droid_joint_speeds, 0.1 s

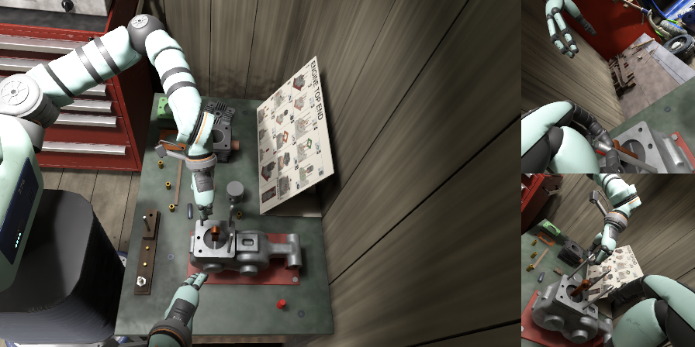R joints 65 76 -23 112 135 -82 7, 474 -184 1082, 8 19 -98, 37 91 21, 81, tips 13 -10 103, 18 89 104, 3 90 105. L joints 107 61 -79 108 123 -57 10, 488 35 1018, 1 -3 -100, -30 95 -3, 0, tips 15 -31 90, 16 -46 93, 5 -37 54. Torso joints 189. Base. Camera 512 -331 1797, 12 51 -85, 99 -2 13

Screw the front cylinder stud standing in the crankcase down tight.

[-0.01, 0.00, 0.00, 0.00, 0.00, 0.00, 0.00, 0.00, 0.000, 0.000, 0.000, 0.000, 0.000, 0.000, 0.000, 0.000, 0.000, -0.36, -0.63, 0.54, -1.11, 1.63, -1.75, -2.11, 1.00, 0.000, 0.000, 0.000, 0.000, 0.000, 0.000, 0.000, 0.000, 0.000, 0.000, 0.000, 0.000, 0.00]
